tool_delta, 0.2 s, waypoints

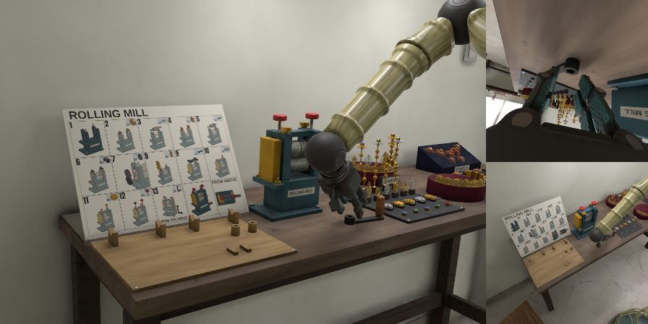R 282 360 1182, 43 67 60, -81 -1 58, 38. Base. Camera 400, 1 22 98, 100 -4 0

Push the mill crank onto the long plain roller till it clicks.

R507500507500500500500 B500500500
